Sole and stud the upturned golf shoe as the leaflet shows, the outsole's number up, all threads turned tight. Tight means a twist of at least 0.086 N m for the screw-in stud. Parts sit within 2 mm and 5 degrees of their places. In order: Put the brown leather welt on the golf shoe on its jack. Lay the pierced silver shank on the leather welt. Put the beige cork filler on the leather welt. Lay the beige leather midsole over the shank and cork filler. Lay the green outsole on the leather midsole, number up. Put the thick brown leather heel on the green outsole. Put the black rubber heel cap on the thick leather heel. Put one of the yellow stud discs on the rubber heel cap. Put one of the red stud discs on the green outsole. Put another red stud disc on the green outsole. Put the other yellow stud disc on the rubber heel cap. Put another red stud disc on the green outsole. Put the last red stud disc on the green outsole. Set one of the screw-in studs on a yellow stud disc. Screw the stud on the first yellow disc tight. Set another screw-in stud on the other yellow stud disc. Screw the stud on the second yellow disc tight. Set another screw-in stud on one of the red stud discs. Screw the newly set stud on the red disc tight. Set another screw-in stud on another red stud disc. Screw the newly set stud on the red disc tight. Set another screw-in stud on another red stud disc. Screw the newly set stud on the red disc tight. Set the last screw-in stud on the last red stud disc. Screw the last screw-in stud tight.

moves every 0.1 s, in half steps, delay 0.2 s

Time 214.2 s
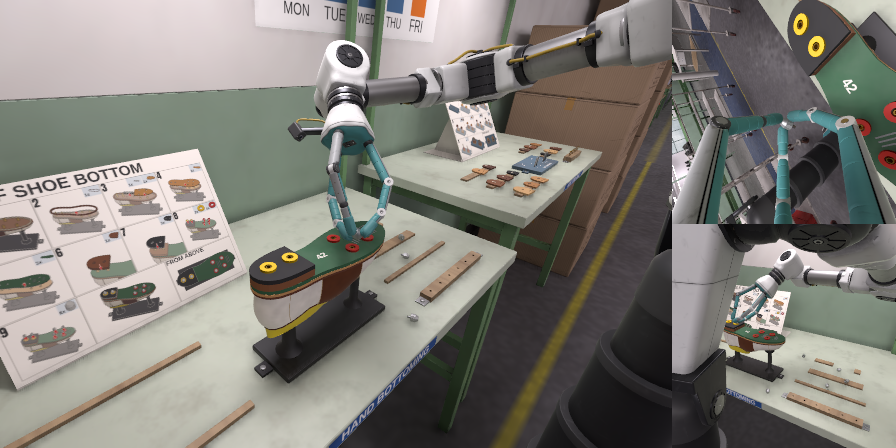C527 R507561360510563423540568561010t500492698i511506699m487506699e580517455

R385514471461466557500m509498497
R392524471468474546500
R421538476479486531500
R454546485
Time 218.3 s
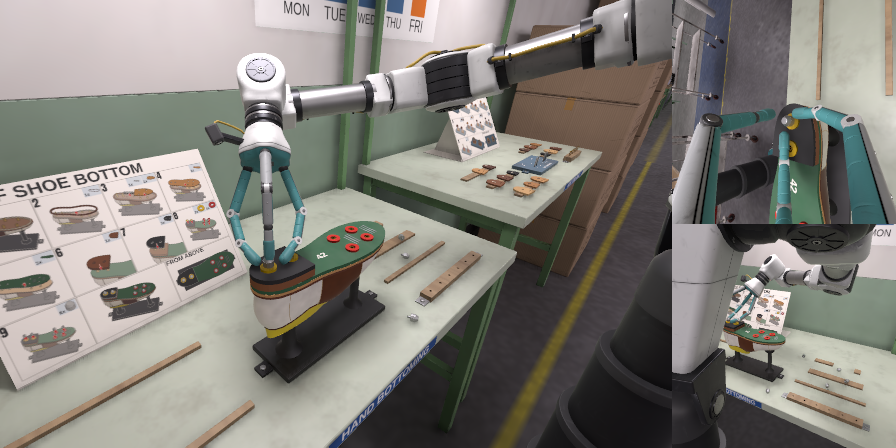C527 R482570355515574435483567572029t500480700i517510700m481512700e557516433

R502492482555450526500m504496499
R504496482552446527500t500499501i501501501m500499501
R506498483545444529500m501499501
R506500483541444530500
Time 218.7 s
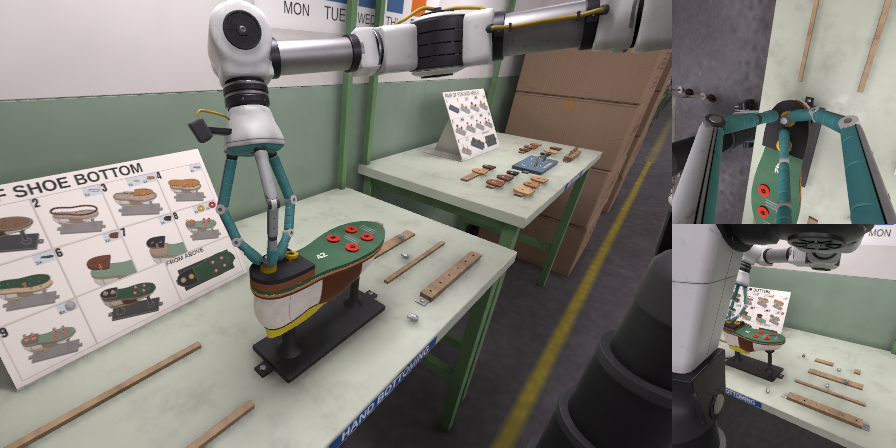C527 R482570355516594469455535582019t500485699i513507699m484509699e547500425

R505502485533448528500t500499500
R506502489525456525500
R504502493516472516500
hold
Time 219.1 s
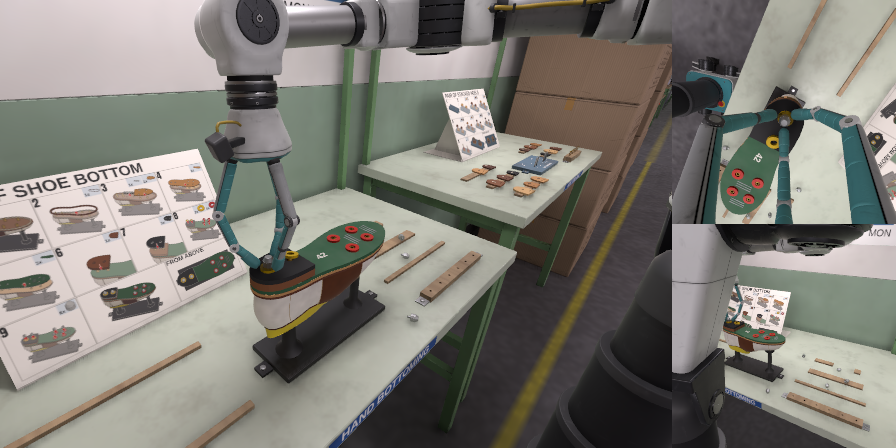C527 R482571355505600495427507568023t500482700i516509700m485509700e543491419

hold
hold
hold
R501498496500460500500
R501498496500420500500
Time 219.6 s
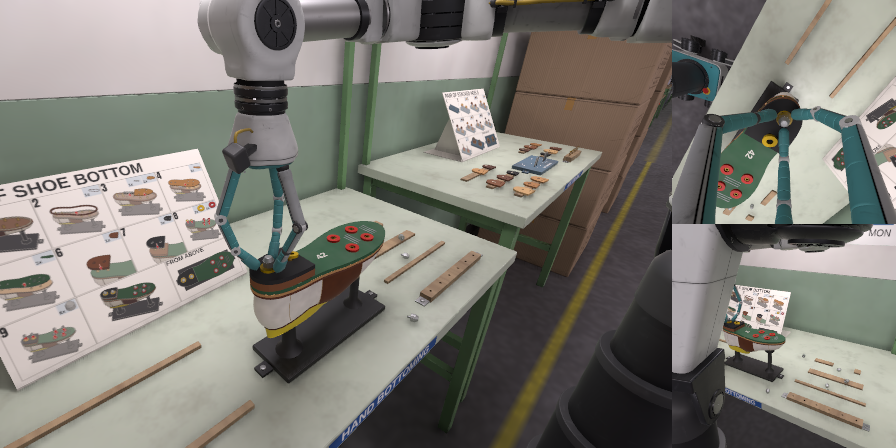C527 R482572355500600500421500561023t500482700i516509700m485509700e543488419

R501498496500388500500
R501498498500380500500
R501498498500378500500
R501498498500384500500t500504500i497498500m503498500
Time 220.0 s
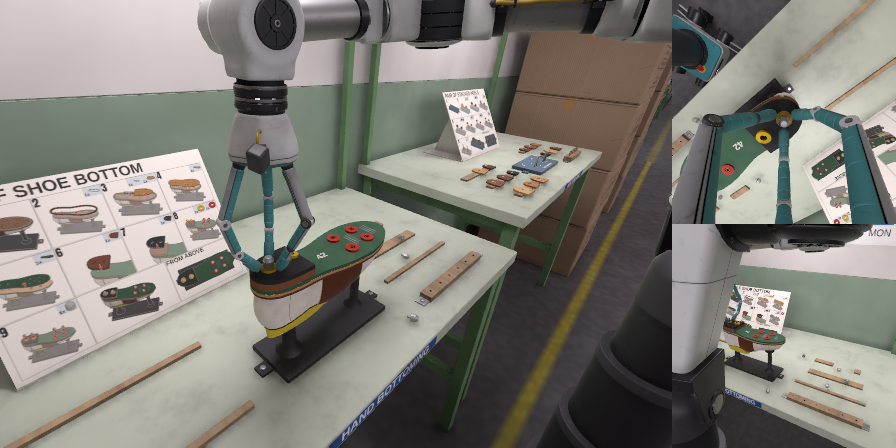C527 R482572355500600500404500529023t500482700i516509700m485509700e543488419

R501500498500418500500t500506500i495497500m505497500
Rt500506500
Rt500506500i495497500m505497500
R501498496t500501500i495497500m501500500
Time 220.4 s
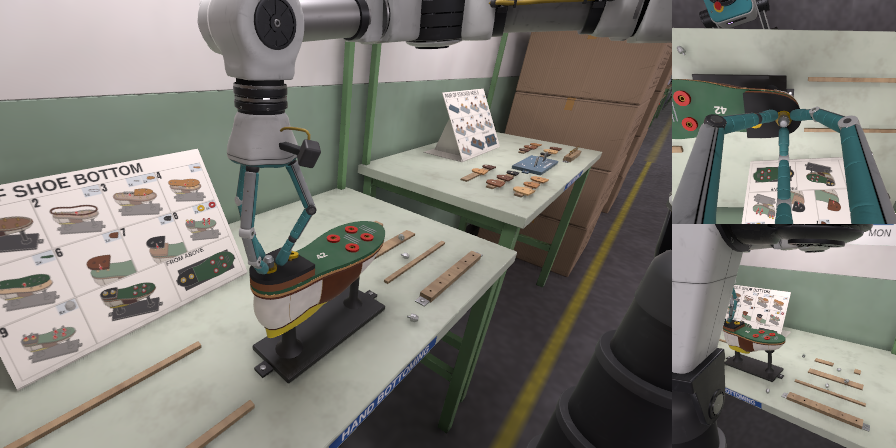C527 R482572355500600500407500464017t500485700i513508700m487507700e543488419

R501498496502500501500t500505498i494496498m506497498
Rt500508496i490494495m510494495
Rt500506498i494496497m508495497
R501498498500500500500m507496497
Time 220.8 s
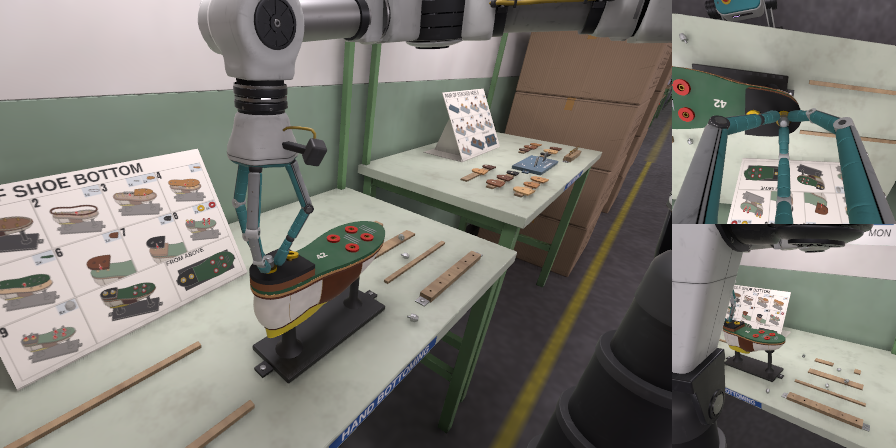C527 R482572355500600500409500459013t500487700i510506701m488507700e543488419

hold
R501500498500508500500
R501500496500544500500
R501500496500588500500
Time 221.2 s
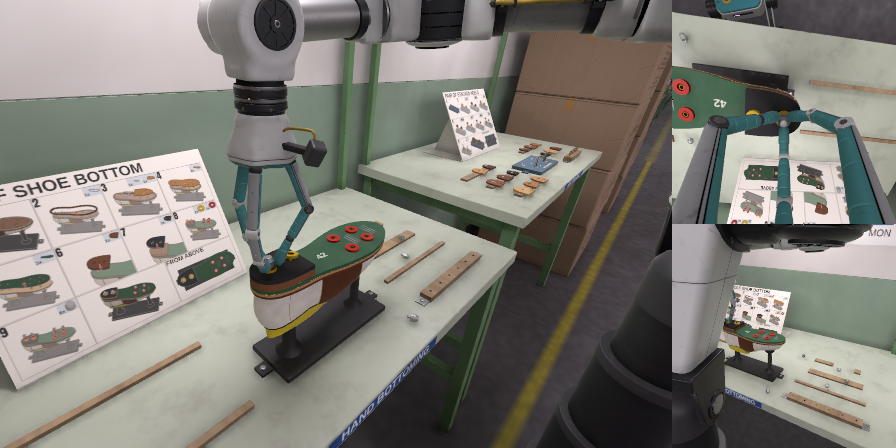C527 R482572355500600500408500460012t500487700i510506700m489506700e543488419

R503498497500620500500
R503498497500634500500i493498497m506495498
R501498496500638500500t500506498i492498497m506494497e500496500
R501498496500638500500t500506498i490497497m507492497
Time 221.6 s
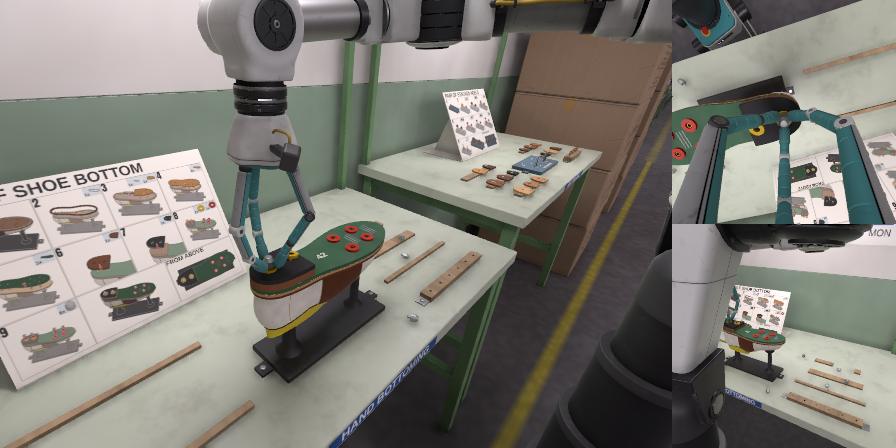C527 R482572355500600500400500508012t500488700i511505700m490507699e543488419

R501498496500638500500t500507497i490496496m508492496
R501498496500638500500
R501498498500638500500
R501498498500638500500m508492497
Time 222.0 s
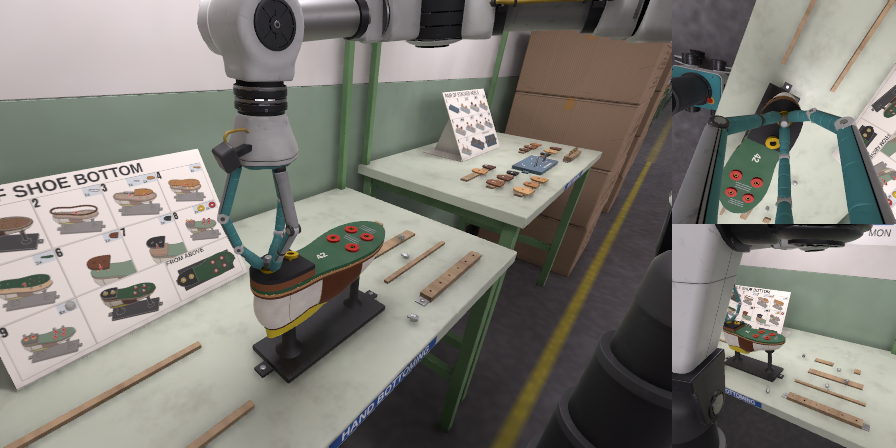C527 R482572355500600500437500578011t500488699i511506700m490507699e543488419

R503498497502638501500
R503498497502638501500
R503498497502638501500
R501498496500638500500
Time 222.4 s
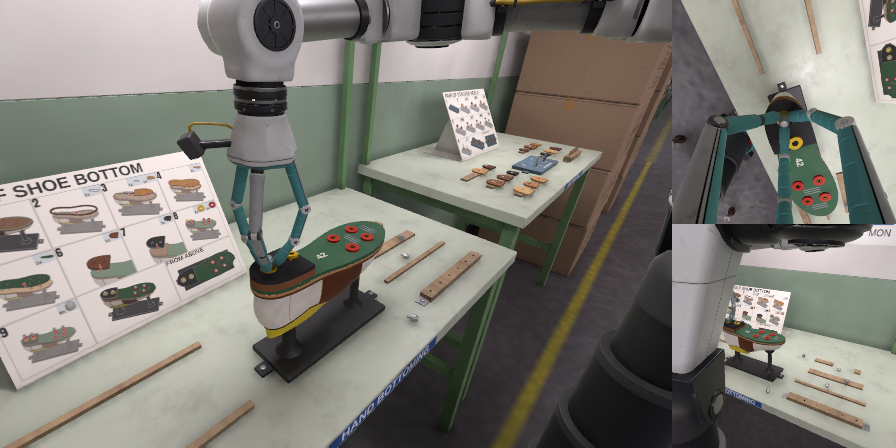C527 R482572355500600500523500597011t500488699i511506699m490507699e543488419

R501498496500638500500i489497497m507492497
R501498496500638500500
R501498496500636500500
R501498496500636500500
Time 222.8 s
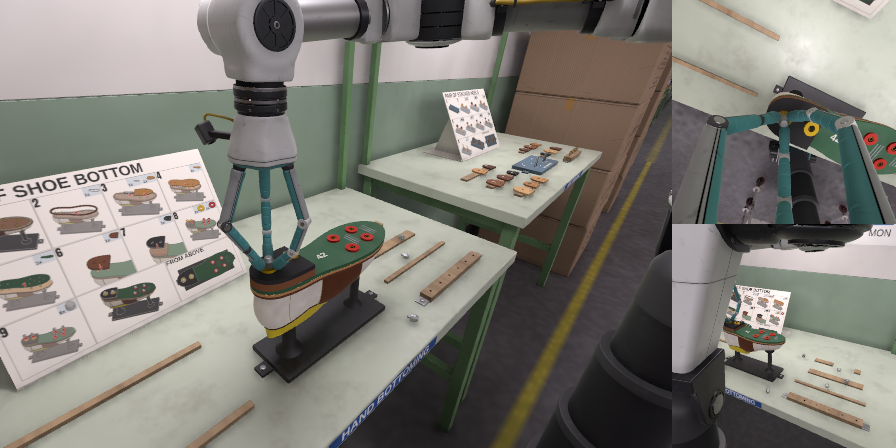C527 R482572355500600500581500559011t500488699i511506699m490506699e543488419

R501498496500638500500
R501498496502638501500
R501498496502638501500
R501498496502638501500
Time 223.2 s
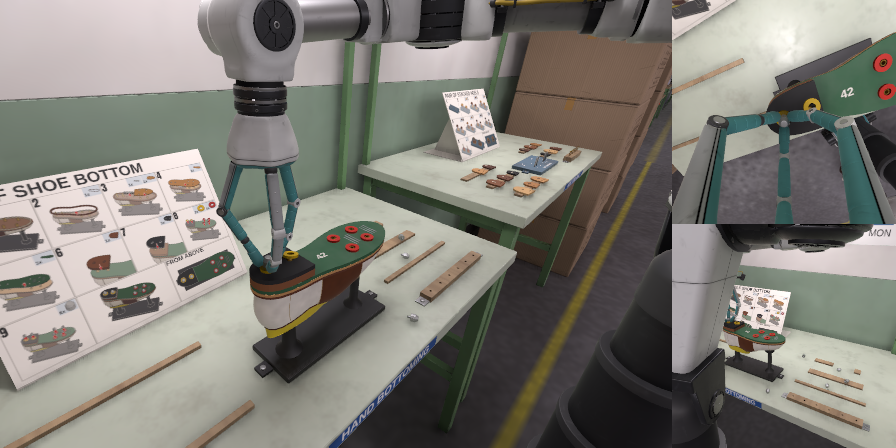C527 R482572355500600500598500482011t500488699i511506700m490506699e543488419

R501498496500638500500
R501498496500638500500t500507498i489498496
R501498498500638500500
R501498498500638500500
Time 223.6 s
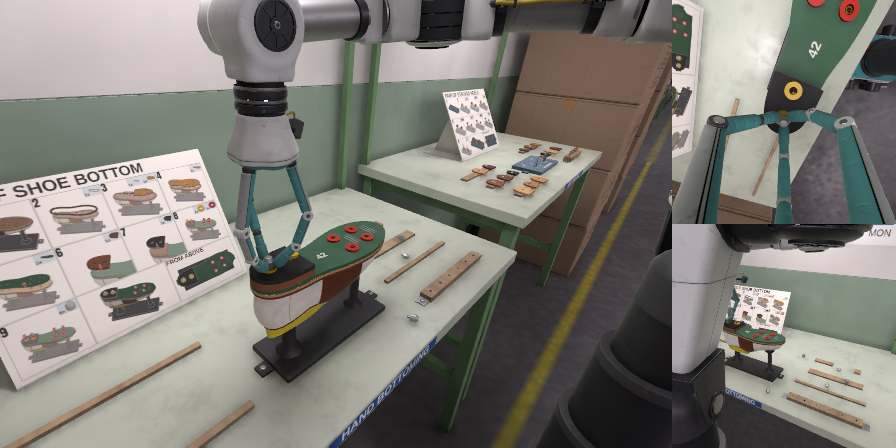C527 R482572355500600500555500416011t500488699i510506700m490506700e543488419

R501498498500638500500e501494503
R501498498500630500500t500505499i493498498m506494498
R501498498500594500500t500502499i498499499m502498499
Rt500499500i501500500m499500500
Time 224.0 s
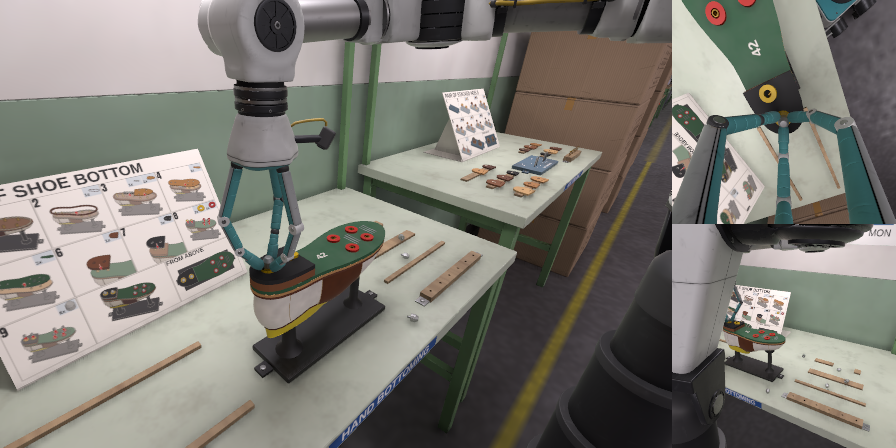C527 R482572355500600500468500405011t500488699i510507699m489506700e543488419

Rt500499500m499501500
R501498496502504501500t500498500i501501500m498501500
Rt500497500i502501500m498501500
R501498496i502501500
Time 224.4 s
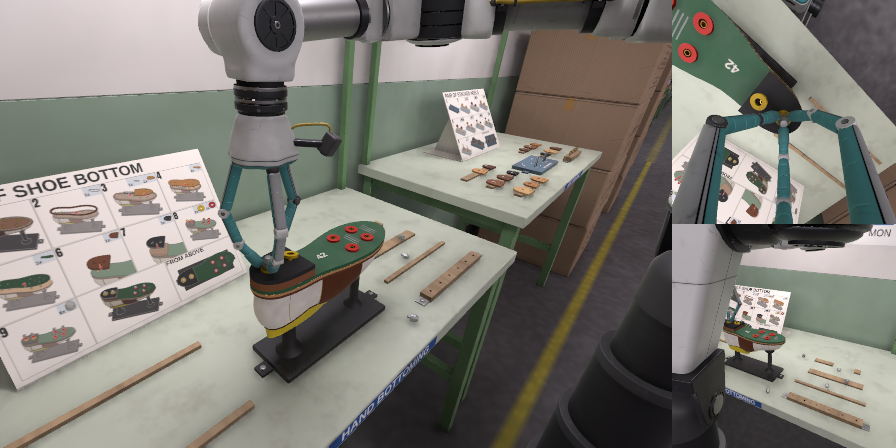C527 R482572355500600500448500415015t500486699i512507700m488507700e543487419

R503498499500500500500t500499500i502501500m498501500
R503498499
hold
hold
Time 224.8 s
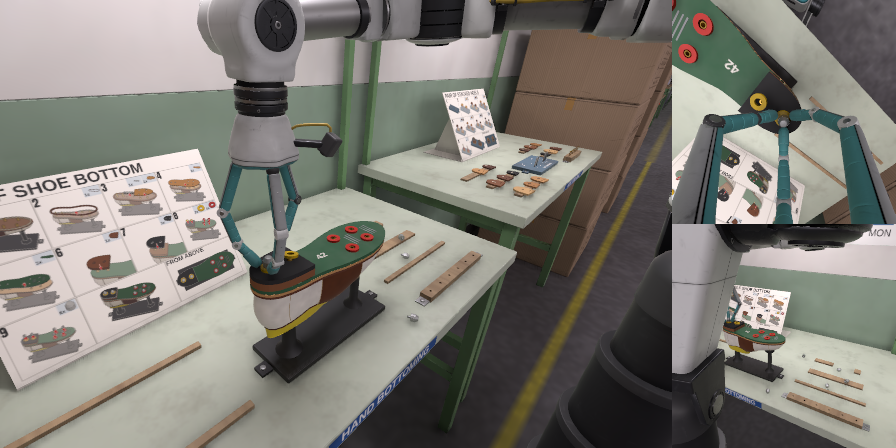C527 R482572355500600500448500415019t500484699i514508700m486508700e543487419

R501498498500492500500
R501498498500454500500
R501498498500412500500
R501498496500378500500
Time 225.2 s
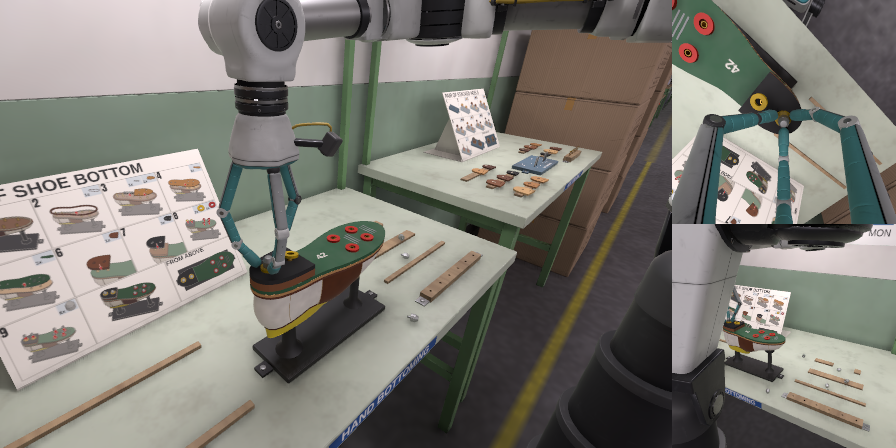C527 R482572355500600500454500411020t500484699i514508700m485508700e543487419

R501498496500366500500m501500500
R501498496500364500500
R501498498502364501500
R501498498502362501500
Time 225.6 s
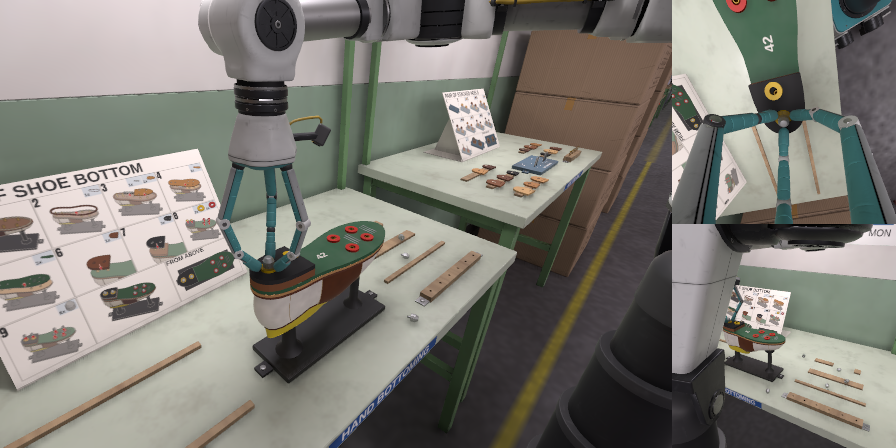C527 R482572355500600500516500401020t500484699i514508700m485508700e543488419

R501498498502362501500
R503498497500362500500
R503498497500362500500
R501498496500362500500
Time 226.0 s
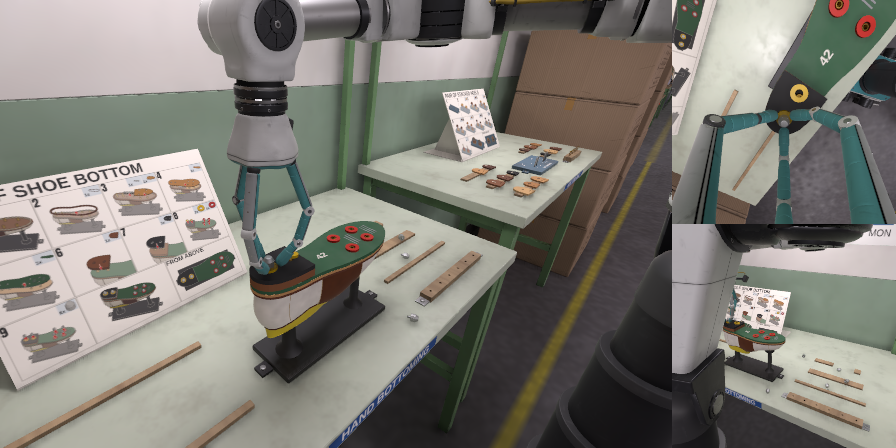C527 R482572355500600500582500443019t500484699i514508700m486508700e543488419

R501498498500362500500
R501498498500362500500
R501498498500362500500
R501498496500362500500
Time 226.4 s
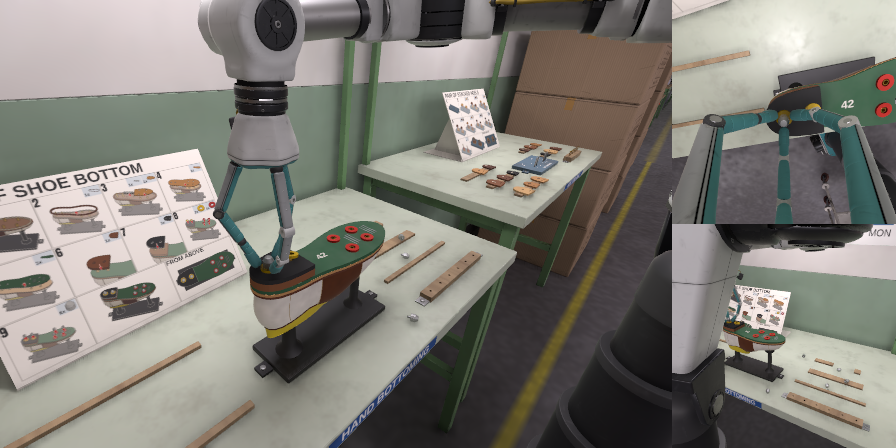C527 R482572355500600500598500521019t500484699i514508700m486508700e543488419

R501498496500362500500
R501498496500362500500
R501498498500362500500
R501498498500364500500
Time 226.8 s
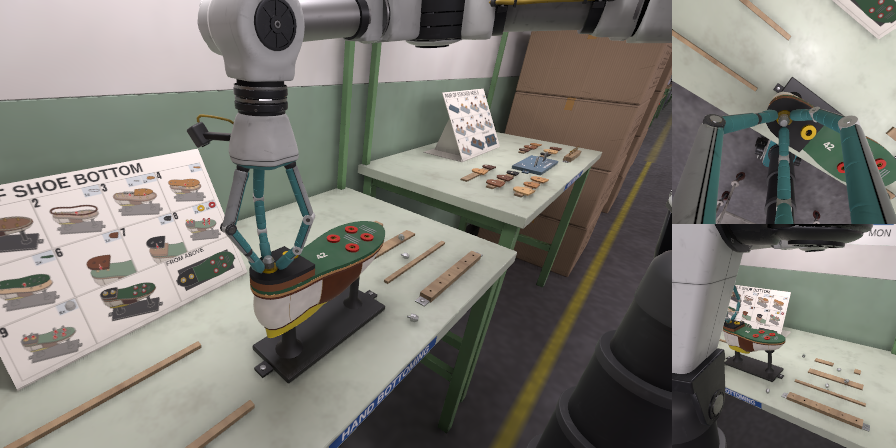C527 R482572355500600500552500585019t500484699i514508700m486508700e543488419

R501500498500364500500
R501500496500362500500
R501498496500362500500
R501498496500362500500
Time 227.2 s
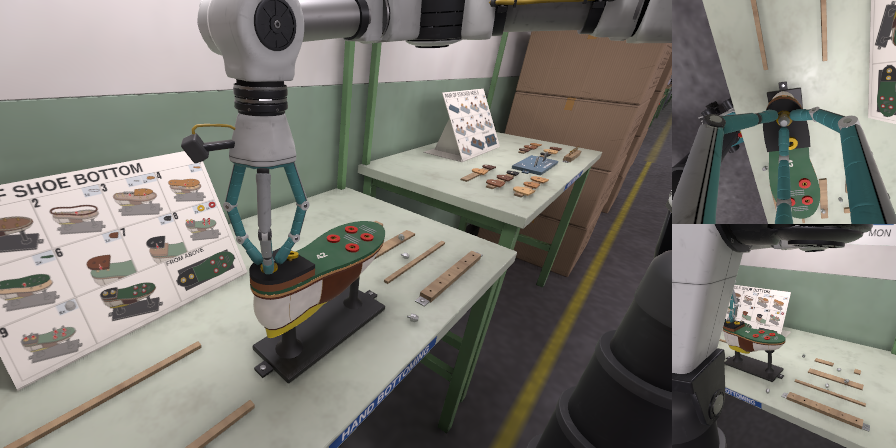C527 R482572355500600500465500594019t500484699i514508700m486508700e543488419

R501498498500362500500
R501498498500362500500
R501498498500362500500
R501498496500362500500
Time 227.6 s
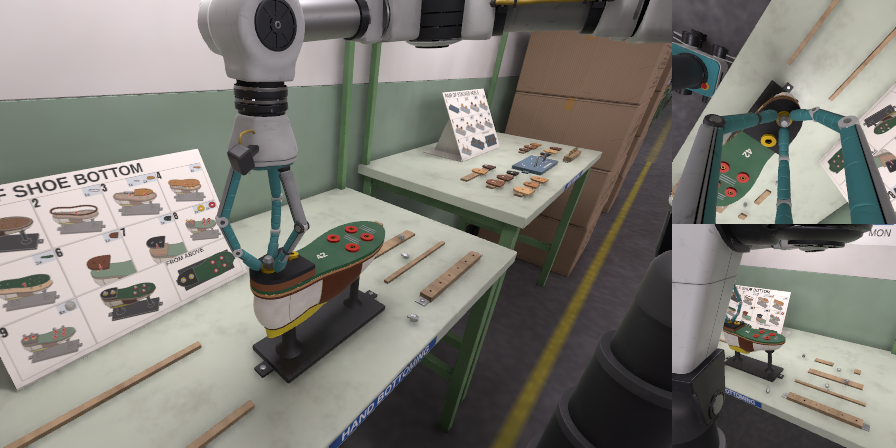C527 R482572355500600500412500548019t500484699i514508700m486508700e543488419

R501498496500370500500t500503500i497498500m503498500
R501498498500408500500t500505500i496497500m505497500
R501498498i496497500m505497500
Rt500505500i495497500m501499499
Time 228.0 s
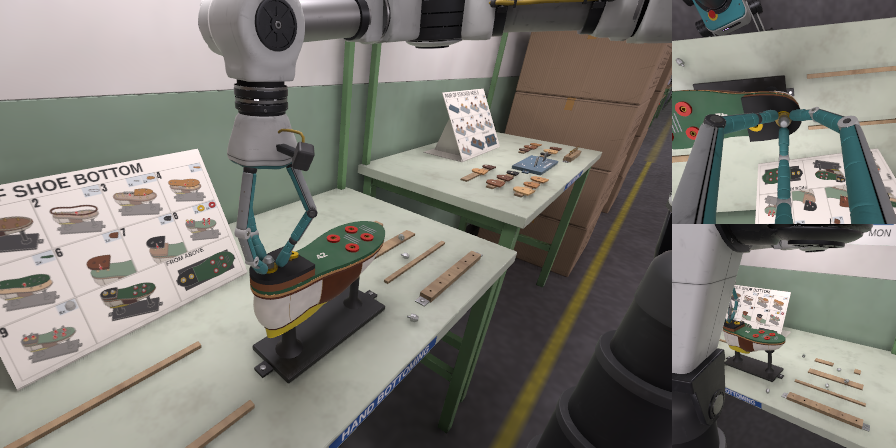C527 R482572355500600500404500471016t500485699i513507700m487507700e543488419

Rt500503499i495497498m505497498
Rt500507497i490494495m511494495
Rt500509496i488493494m514493494
Rt500507497i490494496m511494496
Rm511495496
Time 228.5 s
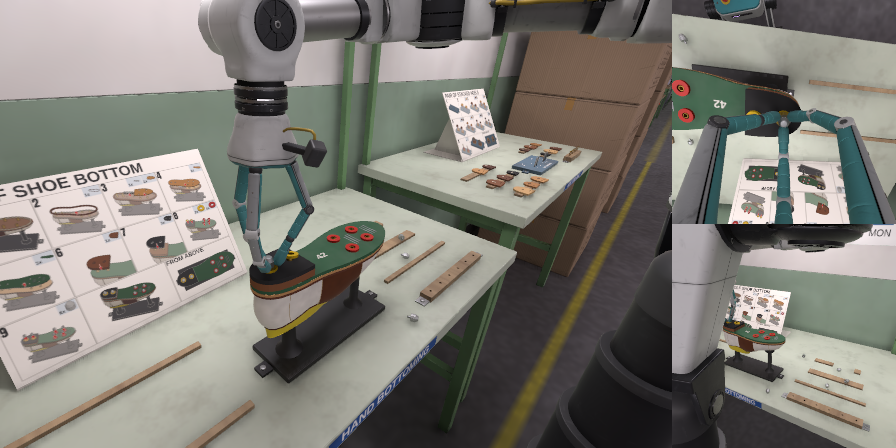C527 R482572355500600500408500460011t500488699i510506699m489506700e543488419

R503498497502506501500
R503498497500544500500t500507498i489494496
R503498497500588500500m512494496
R501498498500622500500t500508498m512493496
R501498496500634500500i488493495
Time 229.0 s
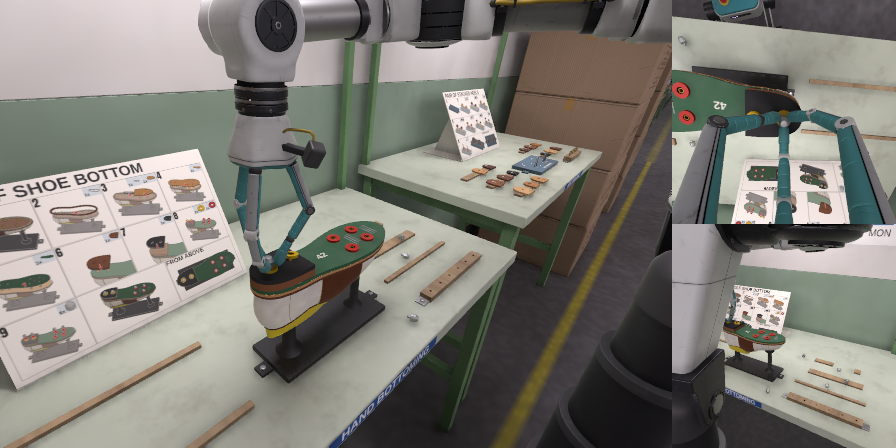C527 R482572355500600500406500466011t500488699i510506699m490506699e543488419

R501498496500636500500t500509497i486493495m513491495
R501498496500638500500i485492494m514491494
R501498498500638500500
R501498498500638500500i485493494
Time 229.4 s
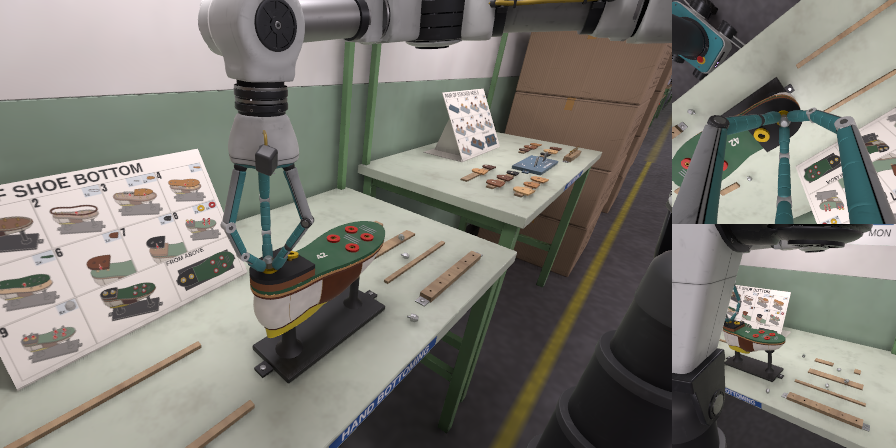C527 R482572355500600500412500547011t500488699i511506699m490506700e543488419

R501498496500638500500
R503498497500638500500
R503498497500638500500
R501498496500638500500e500494500
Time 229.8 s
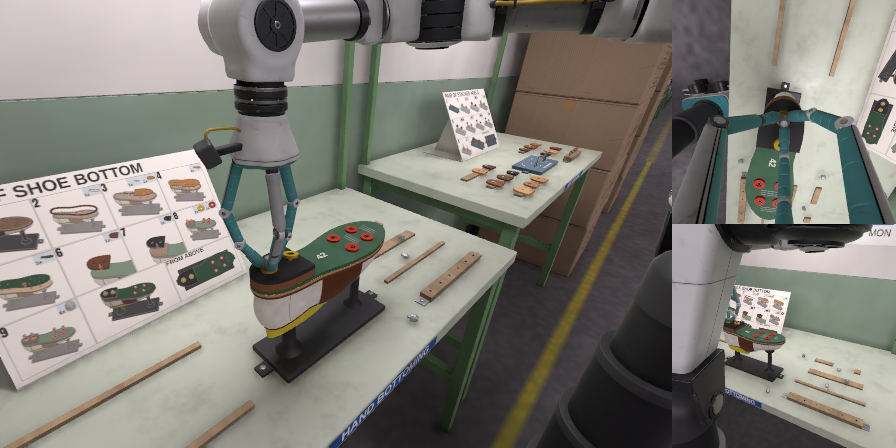C527 R482572355500600500464500593011t500488699i511505699m490506700e543489419

R501498498500638500500
R501498498502638501500i484494494m513490494
R501498496500638500500
R501498496500638500500
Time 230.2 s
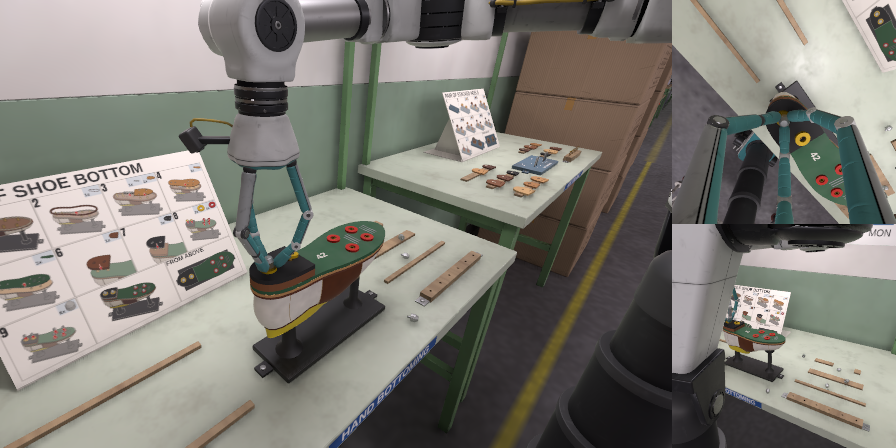C527 R482572355500600500543500590011t500488699i511505699m490507699e543488419

R503498499500638500500
R503498499500638500500
R501498496500638500500
R501498496500638500500
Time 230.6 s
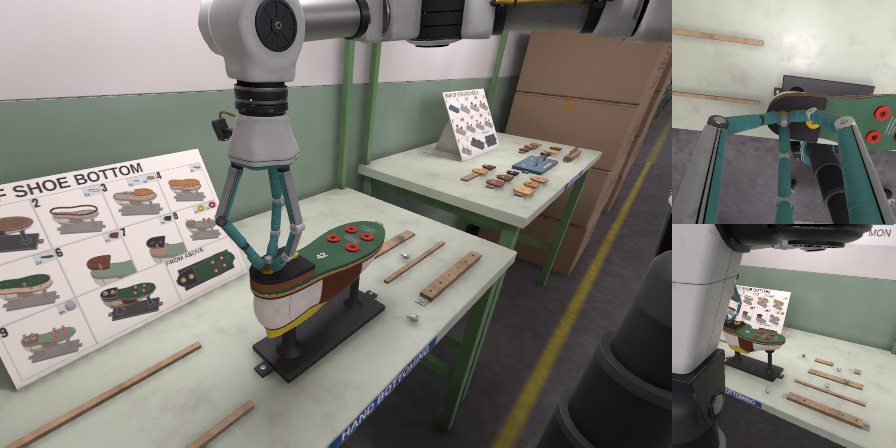C527 R482572355500600500595500531011t500488699i511506699m490506699e543488419

R501498496500638500500
R501498496500638500500
R501498498500638500500
R501498498500638500500t500510496m512490495
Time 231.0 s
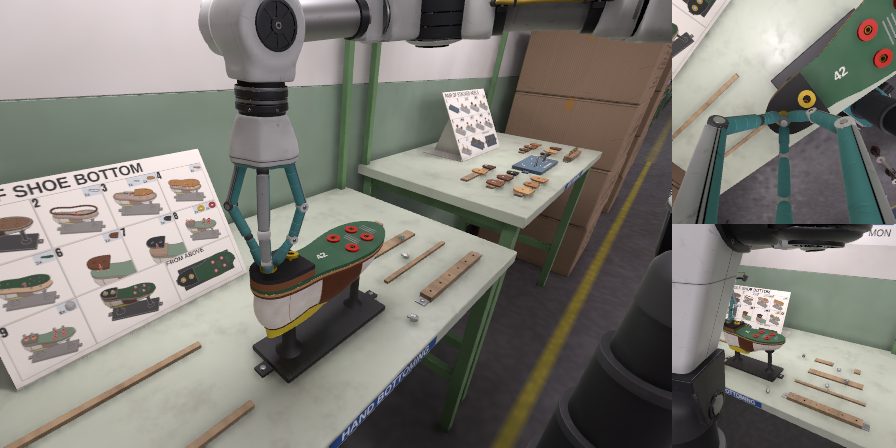C527 R482572355500600500588500453011t500488699i510505699m490506699e543488419

R501498498500638500500
R503498497500638500500
R503498499500638500500
R501496498500630500500t500508498i488496496m510493496
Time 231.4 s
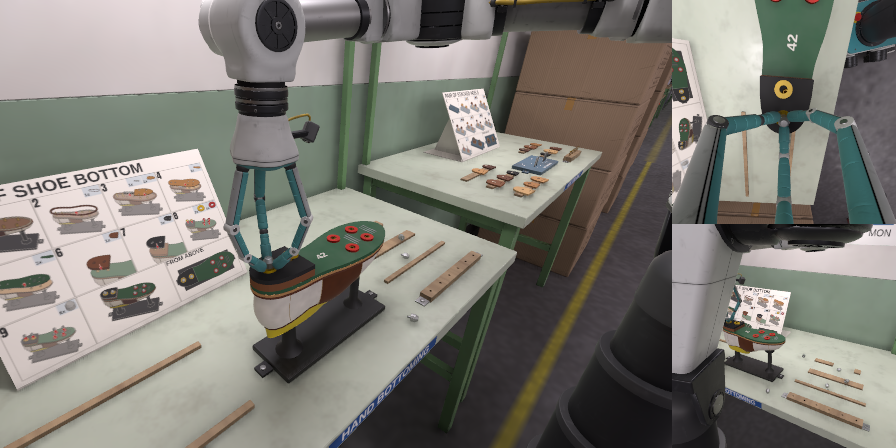C527 R482572355500600500526500403011t500488699i510505699m490506700e543488419

R501496498500594500500t500502500i497498499m504498499
Rt500499500i501500500m500501500
Rt500498500i502500500m499501500
Rt500498500i502501500m498501500
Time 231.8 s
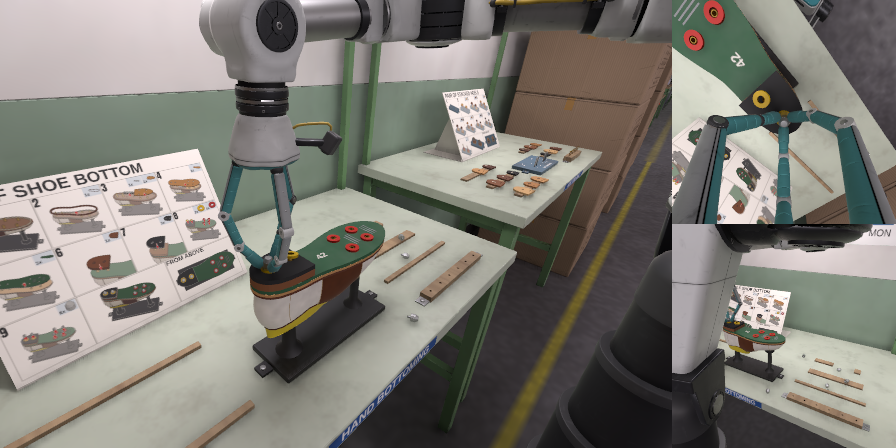C527 R482572355500600500454500411011t500488699i510506699m489506700e543488419

Rt500498500m498501500
Ri501501500
Ri502501500m498501500
R501498496501494498500t500499500i501501500
R501498496501456498500m499500499
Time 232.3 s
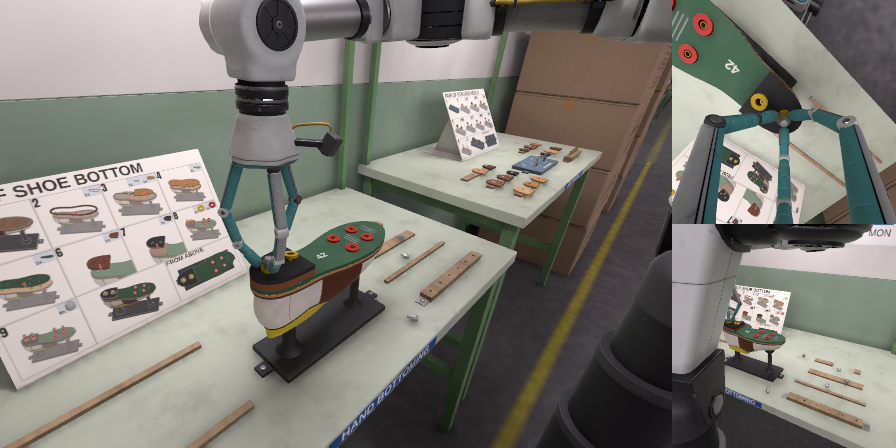C527 R482572355500600500447500415018t500485699i513507700m487508700e543488419

R501498496500412500500
R501500496500378500500
R503500499500366500500
R501498498502364501500
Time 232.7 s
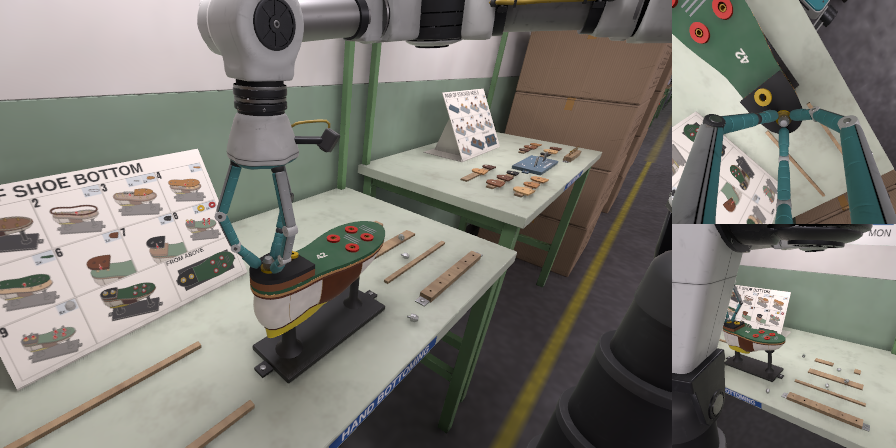C527 R482572355500600500485500401020t500484699i514508700m486508699e543488419

R501498496500362500500t500499500
R501498496500362500500
R501498496500362500500
R501498498500362500500
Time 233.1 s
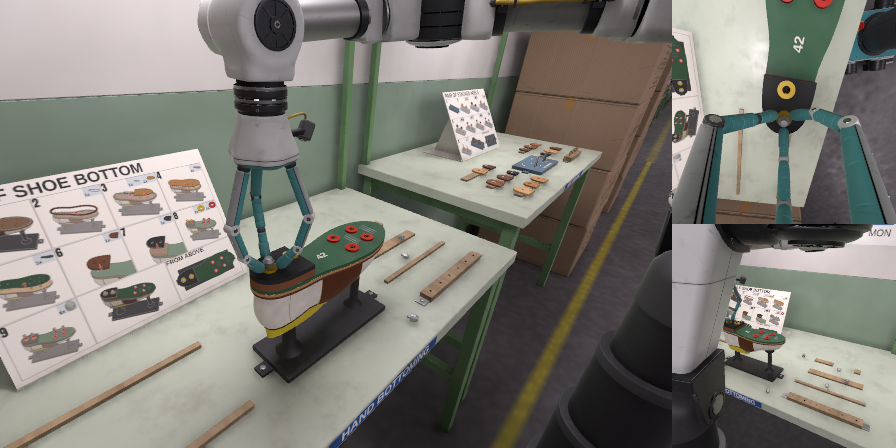C527 R482572355500600500561500421020t500483699i514508700m486508699e543488419

R501498498499362502500
R501498498500362500500
R501498496500362500500
R501498496500362500500
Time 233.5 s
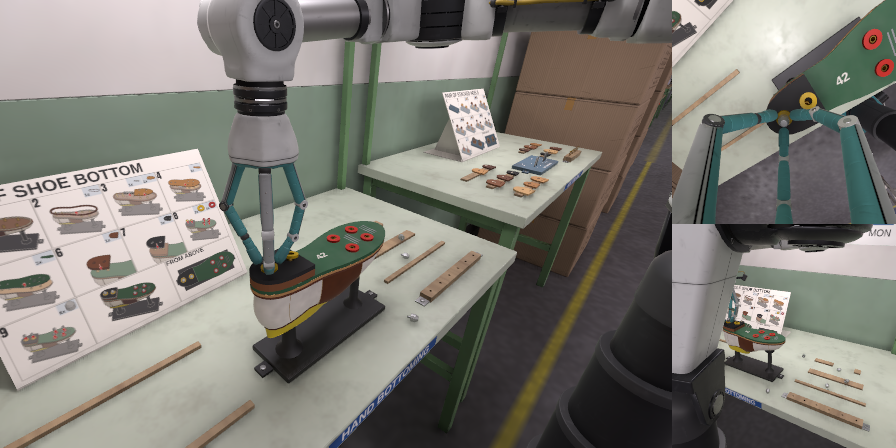C527 R482572355500600500599500490020t500483699i514508700m486508699e543488419

R501498496500362500500
R503498499499364502500
R503498499500364500500
R501498498500362500500
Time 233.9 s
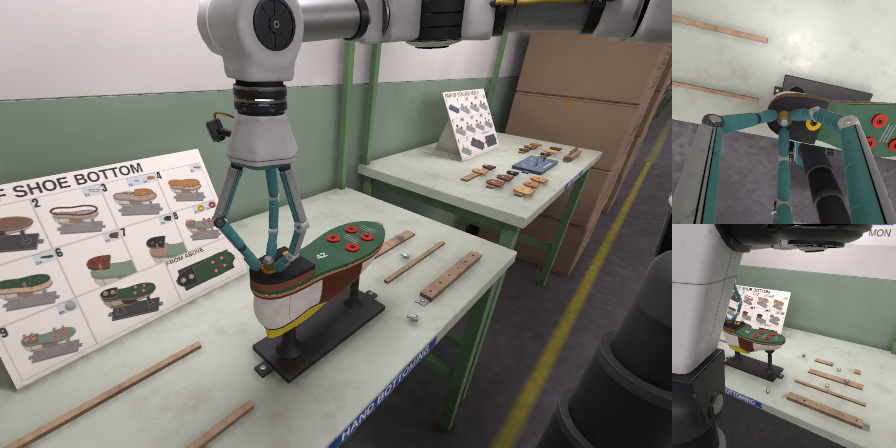C527 R482572355500600500582500557020t500483699i514508700m486508699e543488419

R501498496500362500500
R501498496500362500500
R501498498500362500500
R501498498500362500500
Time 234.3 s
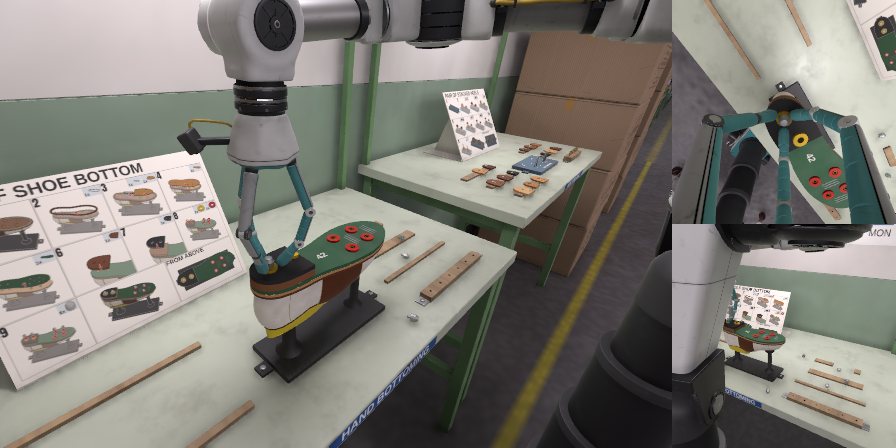C527 R482572355500600500515500599020t500483699i514508700m486508699e543488419

R501498498500362500500
R501498496500362500500
R501498498500362500500
R501498498500362500500
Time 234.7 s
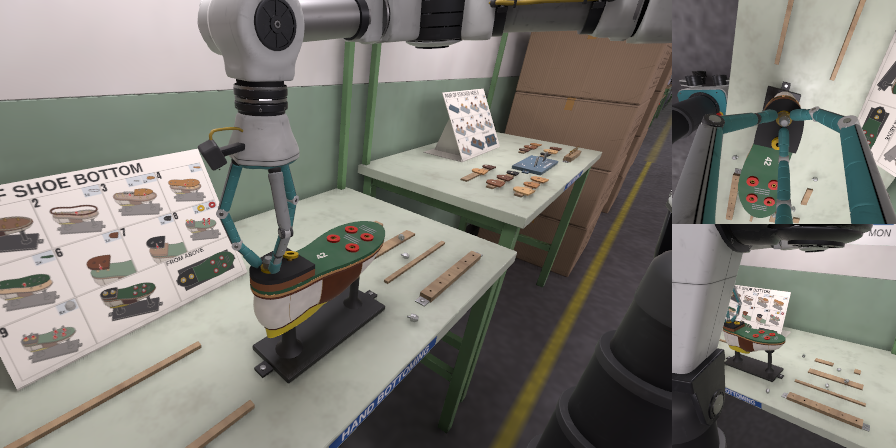C527 R482572355500600500439500579020t500483699i514508700m486508699e543488419

R501500498500364500500
R501500496500364500500
R501500496500370500500t500502500i497499499m502499500
R501498496500408500500t500504500i495497499m504498500
